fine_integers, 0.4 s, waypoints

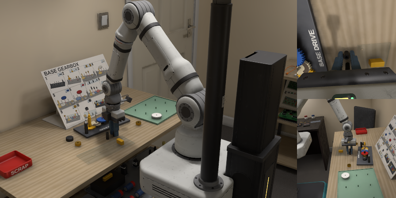R 523 -67 779, 0 0 -100, -99 15 0, 19. Base. Camera -466 941 1511, 57 -73 -37, -79 -61 0
52259,-6734,77908,20480,-23753,10,1893,0,0,0

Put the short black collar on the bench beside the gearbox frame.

52259,-6734,78308,20531,-23702,2,2282,-16,0,0
